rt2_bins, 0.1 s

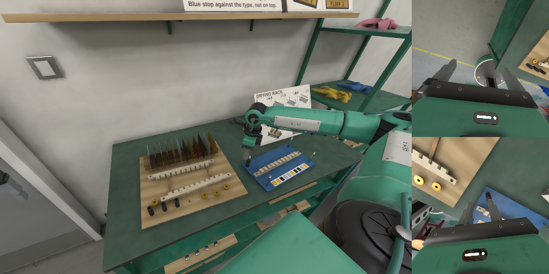R 470 -479 115, 0 1 -100, 57 -82 -1, 36. L 552 287 264, 0 0 -100, 0 -100 0, 110. Base. Head -32 38. Camera 127 -47 624, 67 -41 -62, -53 -85 0

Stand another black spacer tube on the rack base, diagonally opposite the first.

0 128 147 128 128 128 125 172 128 128 128 128 128 128 0 128 128 128 128 128
